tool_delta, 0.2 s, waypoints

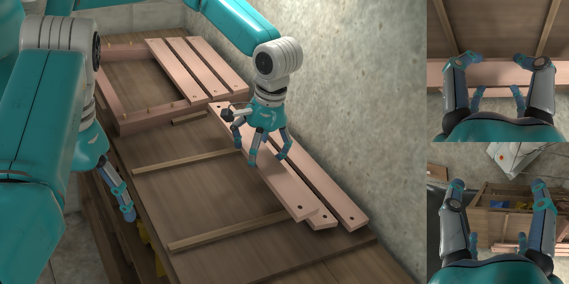R -135 447 444, 0 100 0, 28 0 96, 126, tips 0 -73 123, 72 0 123, 0 72 123, -72 0 123. L 150 597 769, -1 100 2, -94 -2 34, 70, tips 0 42 123, 42 0 123, 0 -42 123, -42 0 123. Base. Camera 1508, 6 60 79, 100 -9 0

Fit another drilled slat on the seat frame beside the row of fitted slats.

R500500500500500500500 L486518501500500500485t500476493i467500489m500533489r533500489 B500500500
